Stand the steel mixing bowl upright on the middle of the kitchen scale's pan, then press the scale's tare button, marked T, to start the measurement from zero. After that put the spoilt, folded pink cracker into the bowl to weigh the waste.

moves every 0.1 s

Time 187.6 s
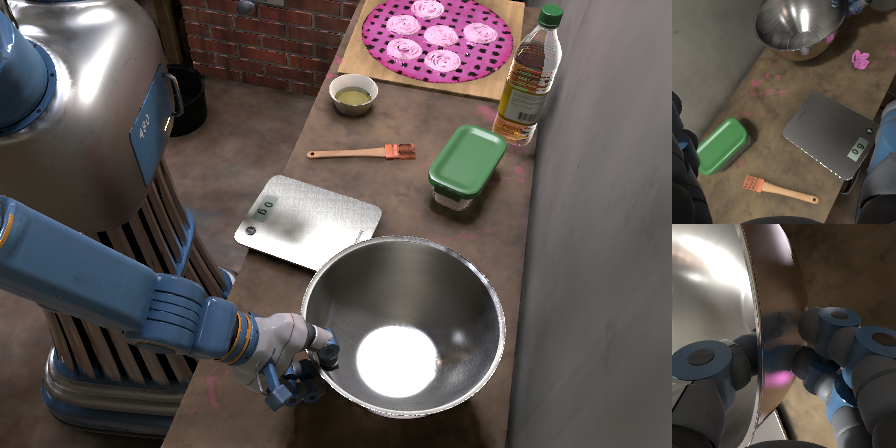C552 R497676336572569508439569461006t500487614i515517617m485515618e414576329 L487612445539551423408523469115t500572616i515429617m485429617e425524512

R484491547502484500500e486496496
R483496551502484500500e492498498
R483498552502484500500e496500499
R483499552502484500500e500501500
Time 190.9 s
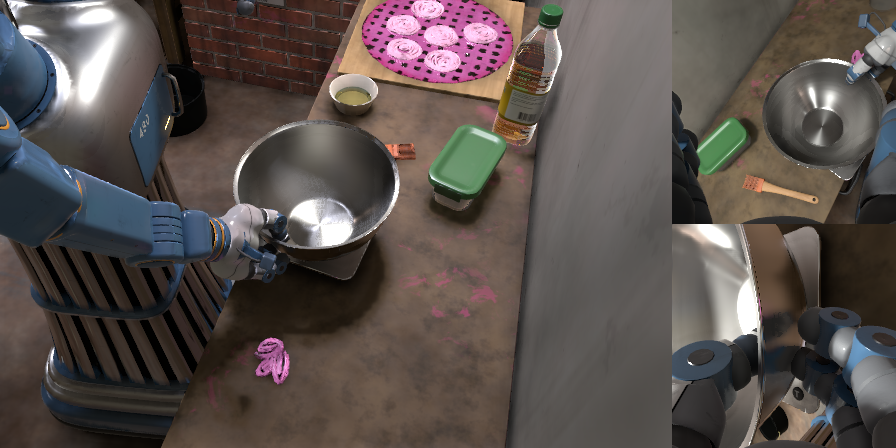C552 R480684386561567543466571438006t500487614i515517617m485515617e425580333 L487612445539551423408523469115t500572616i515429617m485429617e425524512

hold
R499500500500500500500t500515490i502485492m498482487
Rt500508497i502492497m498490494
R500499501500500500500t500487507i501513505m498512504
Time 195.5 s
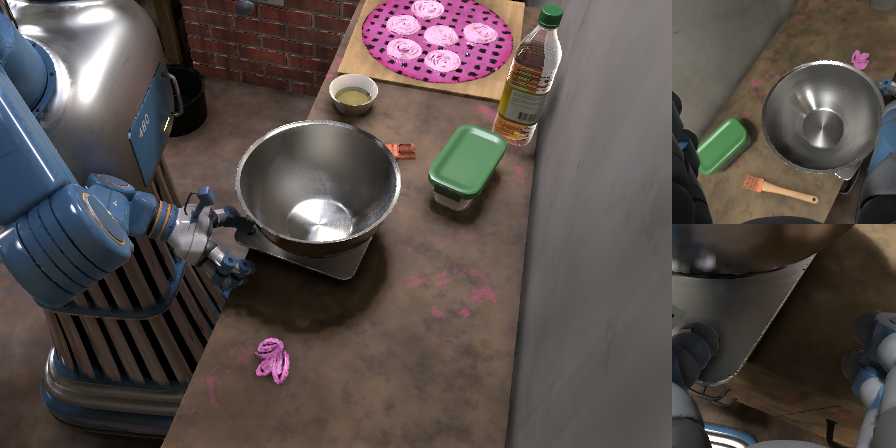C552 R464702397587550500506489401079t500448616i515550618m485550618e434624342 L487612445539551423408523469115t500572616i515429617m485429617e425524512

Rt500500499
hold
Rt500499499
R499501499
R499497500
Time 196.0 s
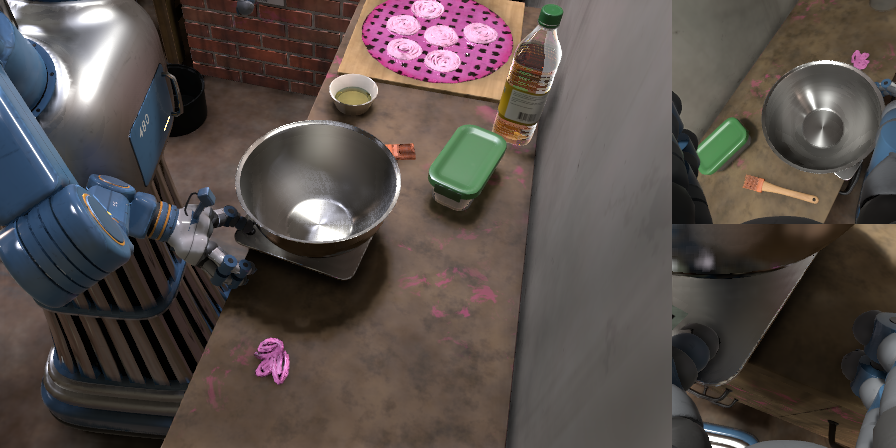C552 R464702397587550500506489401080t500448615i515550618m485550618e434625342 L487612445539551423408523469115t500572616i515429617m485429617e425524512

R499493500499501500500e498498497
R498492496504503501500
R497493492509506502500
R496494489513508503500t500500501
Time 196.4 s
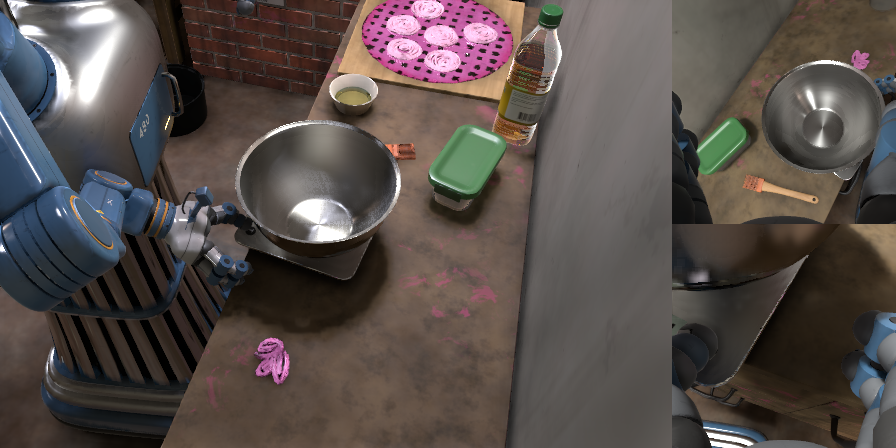C552 R463699396586551499501496400080t500448615i515550618m485550618e432622339 L487612445539551423408523469115t500572616i515429617m485429617e425524512

R495495487515509504500
R495495486515509503500
R495495486516509503500
R497496487516509503500e479486485
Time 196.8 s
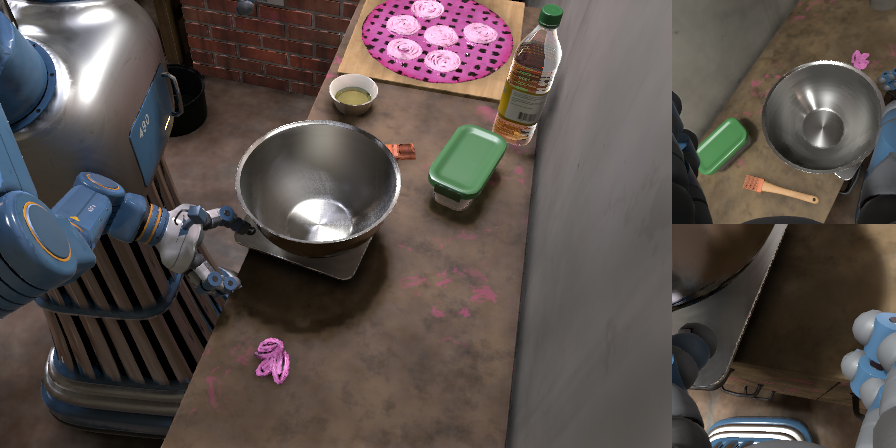C552 R461697390583556500486519403080t500448616i515550618m485550618e424616332 L487612445539551423408523469115t500572616i515429617m485429617e425524512

R499496488515509503500e480487487
R499497489515509504500e483487490
R500497491516509504500
R500497490516509503500
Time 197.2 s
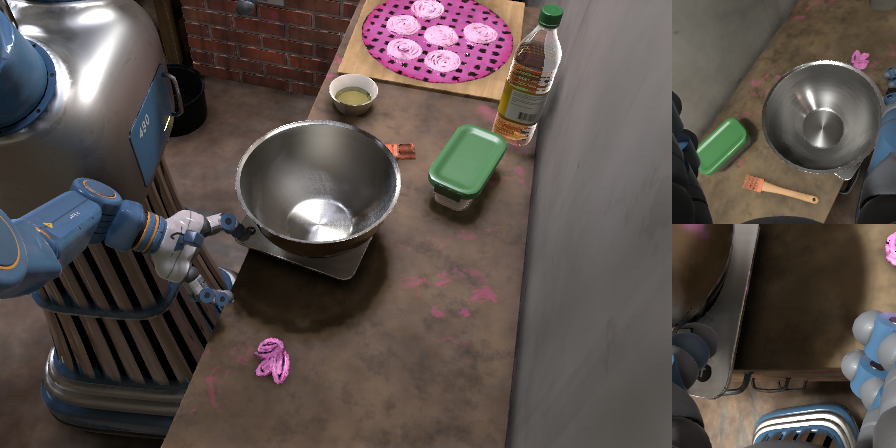C552 R461696385580561502471541413080t500448616i515550618m485550618e416610327 L487612445539551423408523469115t500572616i515429617m485429617e425524512

R501498489515509503500
R501498489515510504500
R501497489515510504500e483488493
R501497490515509504500e481490494
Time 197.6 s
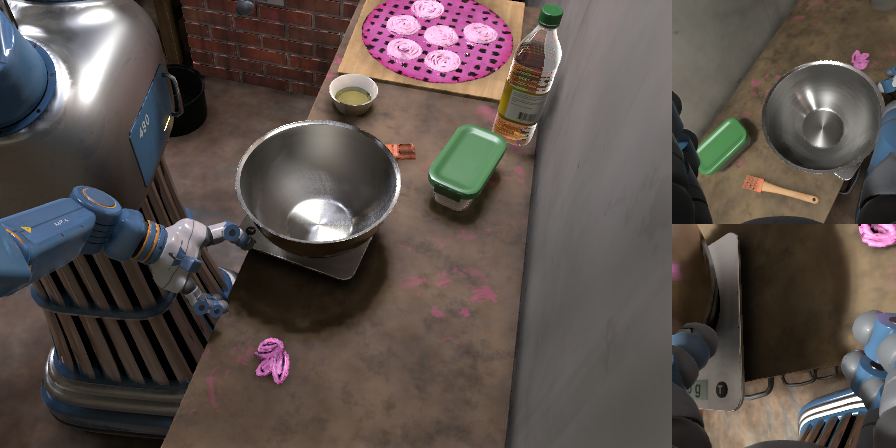C552 R462695380577564505457558431080t500448616i515550618m485550618e409605324 L487612445539551423408523469115t500572616i515429617m485429617e425524512

R501498489515509504500
R502498489515509504500
R502498489515509505500
R502498489514510506500
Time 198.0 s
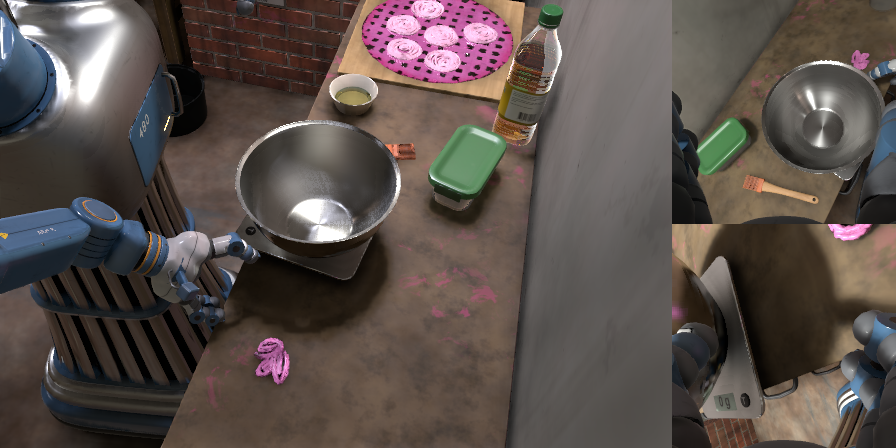C552 R462694375573567510444568453080t500448616i515550618m485550618e402600322 L487612445539551423408523469115t500572616i515429617m485429617e425524512

R502499489514510506500
R503499489514509506500e501485501
R503498489514509507500e509479503
R504498490514510508500e512478504
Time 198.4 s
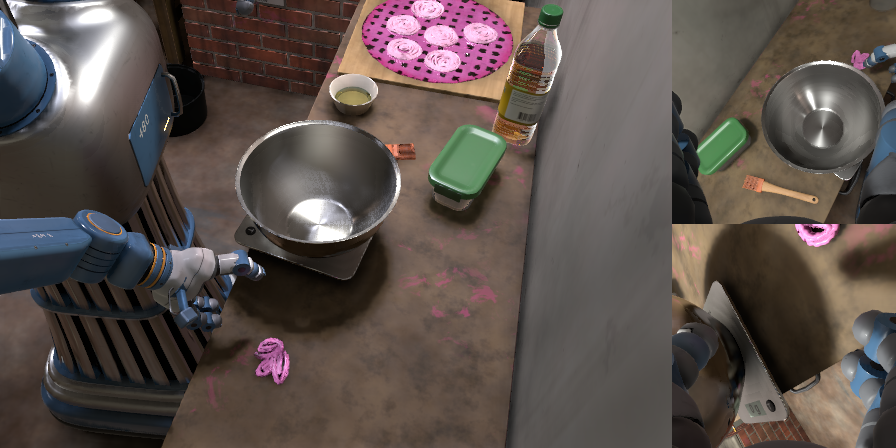C552 R464693370568572515432569477080t500448616i515550618m485550618e402593322 L487612445539551423408523469115t500572616i515429617m485429617e425524512

R504499490513510509500e512481505
R503499490512510509500e511482505
R503500490512510509500e511482505
R504500490511511510500e514483507
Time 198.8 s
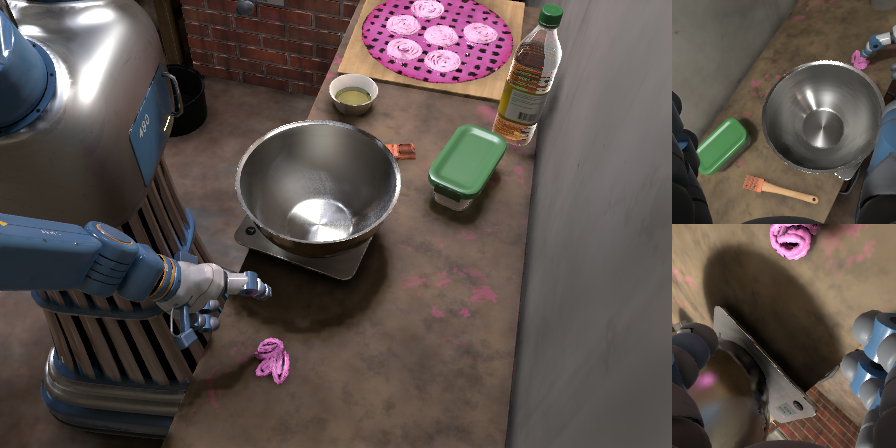C552 R465693366560577519421561502080t500448616i515550618m485550618e407585324 L487612445539551423408523469115t500572616i515429617m485429617e425524512

R505500490510511511500e515484508
R505500491510511511500e515485508
R505500491509511512500e514487508
R505500492508511512500e517488510
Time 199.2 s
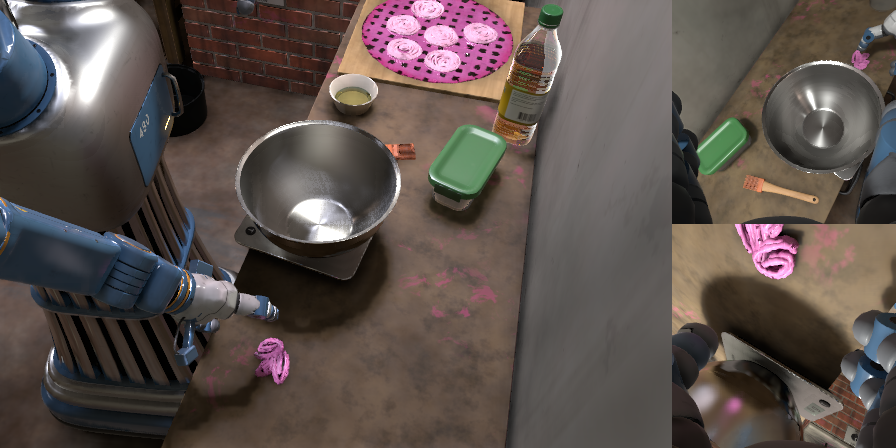C552 R467693361550584522414545524080t500448616i515550618m485550618e413579328 L487612445539551423408523469115t500572616i515429617m485429617e425524512

R505501493506512512500e519488511
R506501493505512513500e520489512
R506501493505513513500e520491513
R506502493504513512500e522491515
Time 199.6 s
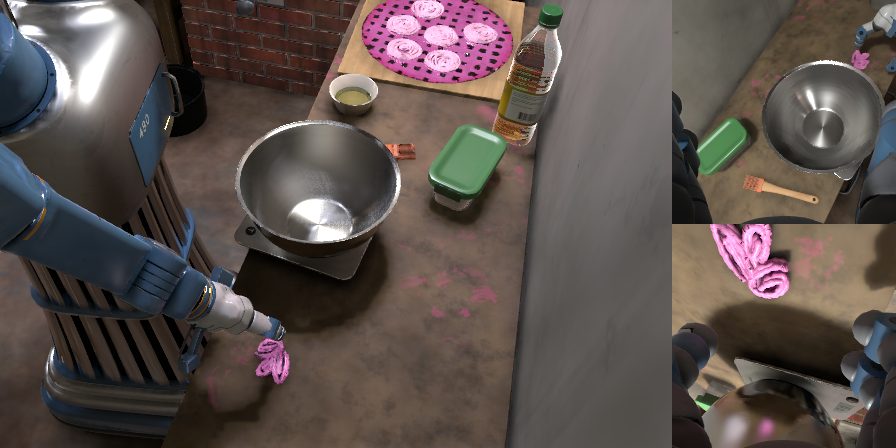C552 R470694358537590522414525544080t500448616i515550618m485550618e422574333 L487612445539551423408523469115t500572616i515429617m485429617e425524512

R506502493502513512500
R507502493501514513500
R507502495501514513500
R506503496500514512500
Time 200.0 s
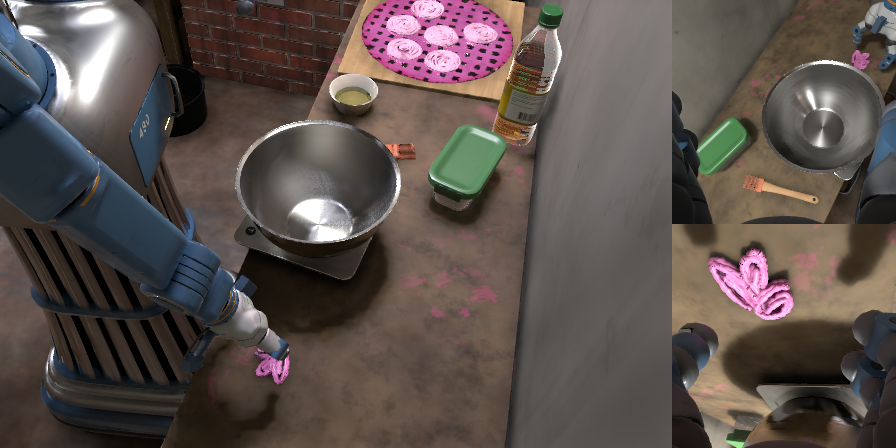C552 R473695355523596518422507562080t500448616i515550618m485550618e432571340 L487612445539551423408523469115t500572616i515429617m485429617e425524512

R506503495498515511500e521498518
R507503496497515511500e520500517
R507503497496515510500e519501517
R507504497495515509500
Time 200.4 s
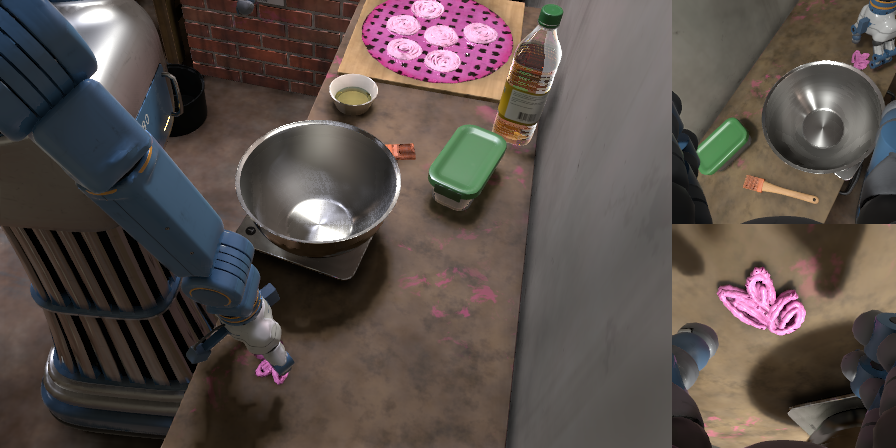C552 R476697353510599511438498578080t500448616i515550618m485550618e441571348 L487612445539551423408523469115t500572616i515429617m485429617e425524512

R508504497495515508500e519504519
R508504497495515507500e516505516
R507504497495513506500e513506513
R504502498497507503500e508505507
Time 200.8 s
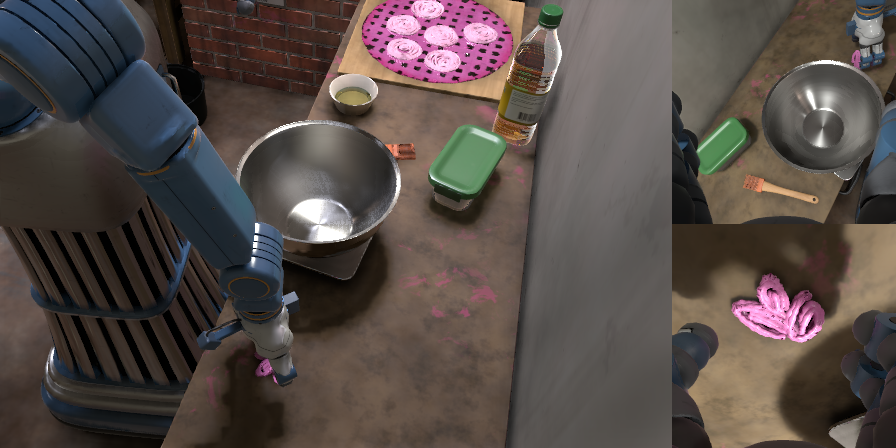C552 R480699352501600502456499590080t500448616i515550618m485550618e448574355 L487612445539551423408523469115t500572616i515429617m485429617e425524512

R501500500499502501500e502501502
hold
hold
L496503510
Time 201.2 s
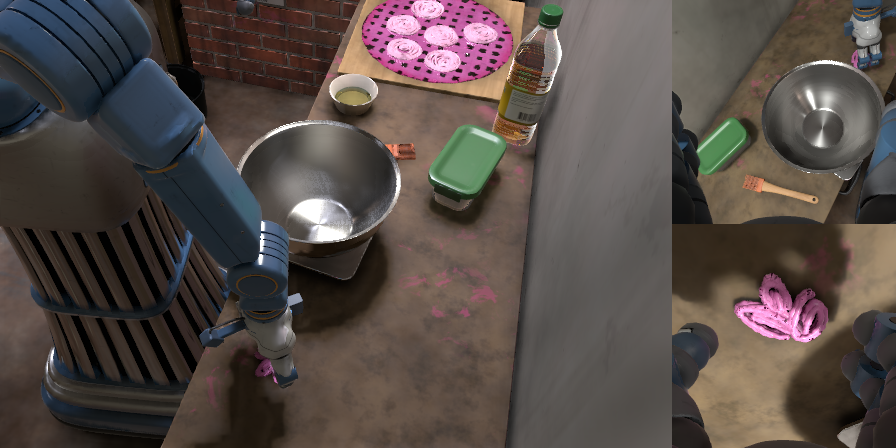C552 R480699352500600501458499591080t500448616i515550618m485550618e448574355 L487612445539551423408523469115t500572616i515429617m485429617e425524512

L491508521
L486513532
L482516540
L482517542
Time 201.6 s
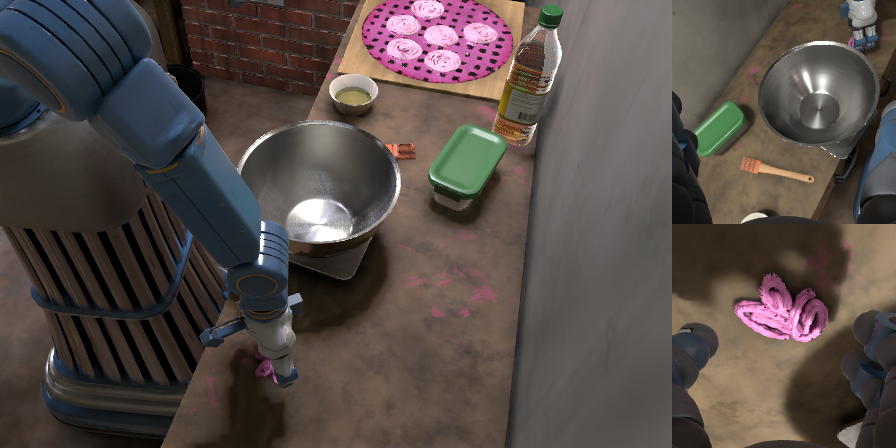C552 R480699352500600501458499591080t500448616i515550618m485550618e448574355 L481618458539551423408523469115t500572616i515429617m485429617e422525517

L483516539
L486513531
L490509522
L495505511
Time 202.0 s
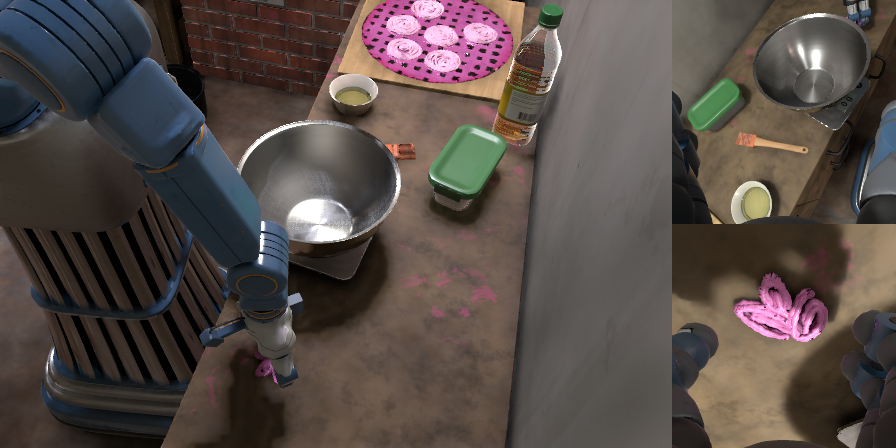C552 R480699352500600501458499591080t500448616i515550618m485550618e448574355 L475623472539551423408523469115t500572616i515429617m485429617e421526521

hold
hold
hold
R499509499
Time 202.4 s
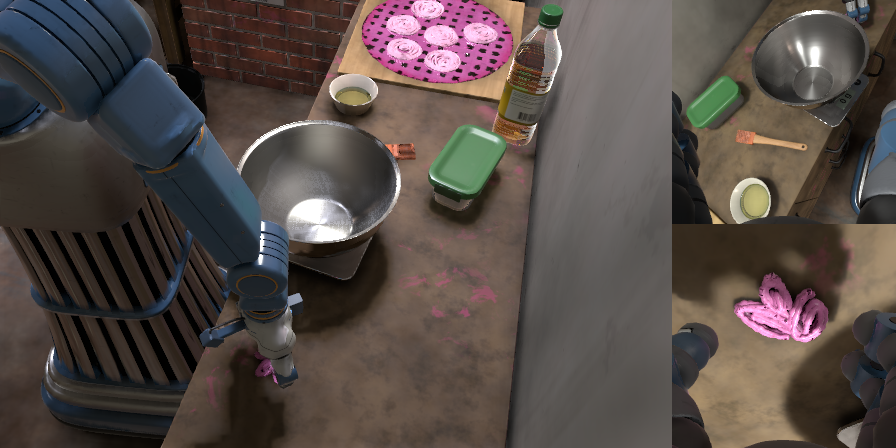C552 R480699352500600501458499591080t500448616i515550618m485550618e448574355 L475624473539551423408523469115t500572616i515429617m485429617e421526522

R498518499e503516496
R499519499e503516497
R500516500e503513499
R500509500e502508500
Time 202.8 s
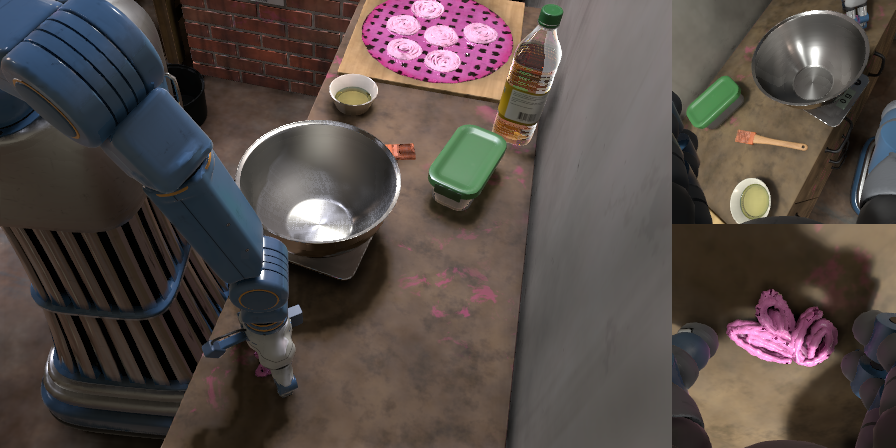C552 R480707352500600501458499591080t500448616i515550618m485550618e450581354 L475624473539551423408523469115t500572616i515429617m485429617e421526522

Re501503500
R499500500
hold
hold
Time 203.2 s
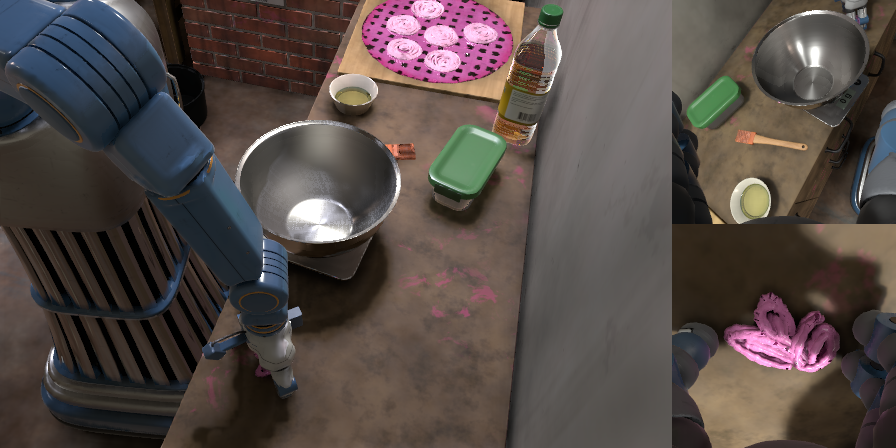C552 R480707352500600501458499591080t500448616i515550618m485550618e450581354 L475624473539551423408523469115t500572616i515429617m485429617e422526522

hold
Rt500505499i500495499m500495499
R500501500t500510495i500489495m500490495
Rt500511494i500488494m500488494
R500501501t500513493i500487493m500487493
R500501500499500500500t500513495i500488495m500488495
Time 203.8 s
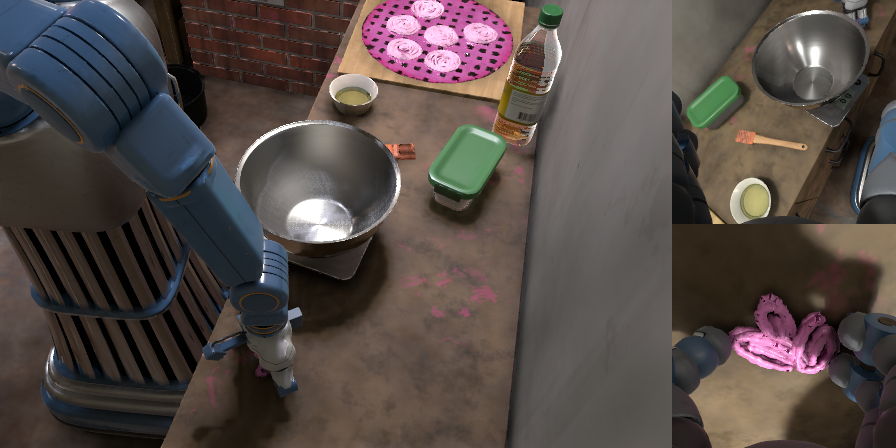C552 R480708352500600501458499591058t500459611i515539612m485539612e450582354 L475624473539551423408523469115t500572616i515429617m485429617e421526522

R500502500498500499500t500512497i500488497m500488497
R499502500t500511498i500489498m500489498
R499502500498500499500t500510499i500488499m500489499
R500503500t500513499i500488500m500487499
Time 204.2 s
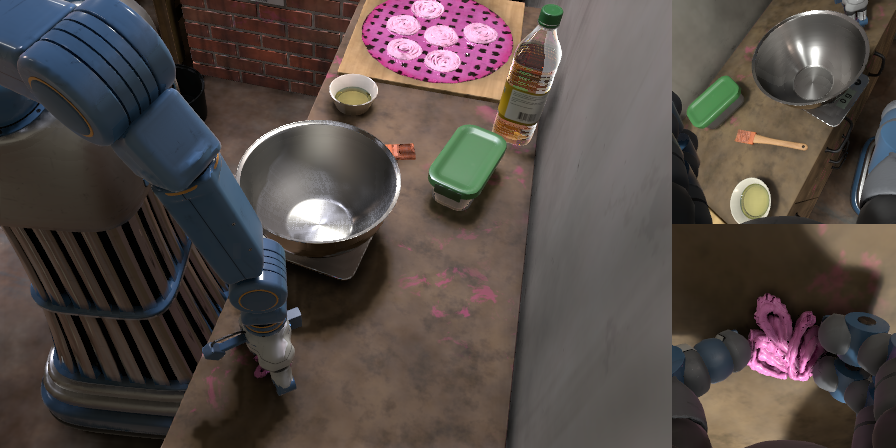C552 R479708352501600498458502591035t500470608i515527609m485528610e452582357 L475624473539551423408523469115t500572616i515429617m485429617e421526522

R501503500498500499500t500513500i500488500m500487500
Rt500501499
R500503500t500503498i500497498m500496498
R500503500t500506497i500496498m500495497
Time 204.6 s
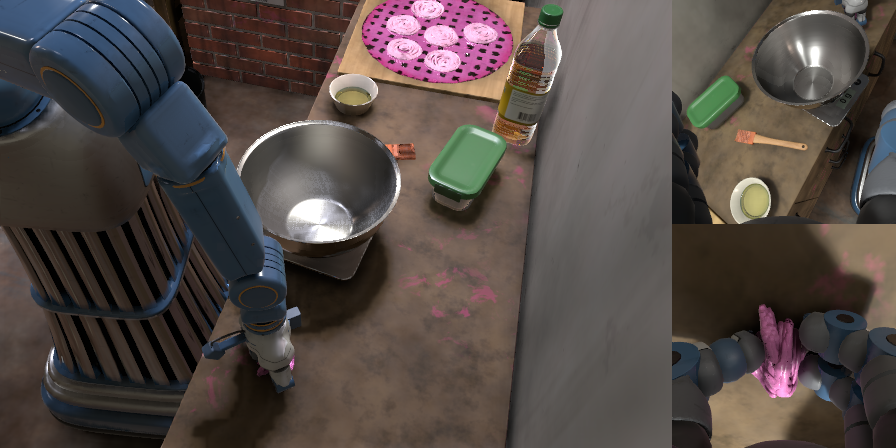C552 R479709352502600496458504591019t500477608i515517610m484519611e453582359 L475624473539551423408523469115t500572616i515429617m485429617e422526522

Rt500508497i500496498m500495497
Ri500496498
hold
R500500501499500500500t500503499
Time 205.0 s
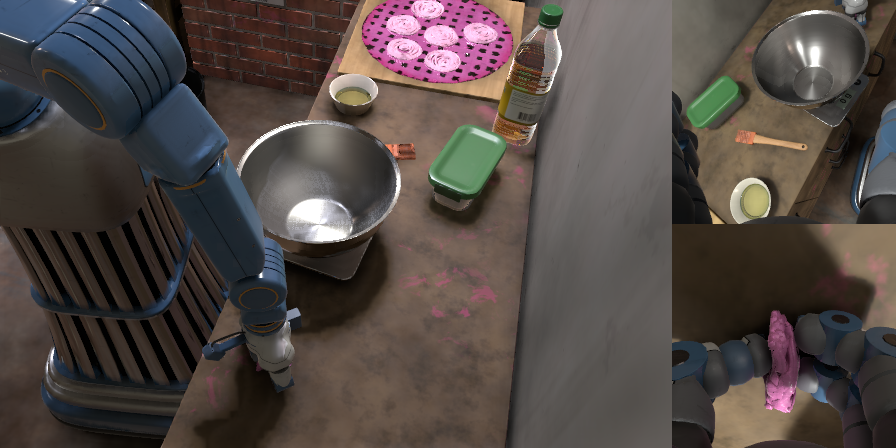C552 R480710352502600496458504591009t500483606i515515608m484516608e453582359 L475624473539551423408523469115t500572616i515429617m485429617e422526522

Ri500498499
hold
hold
Rm501498499
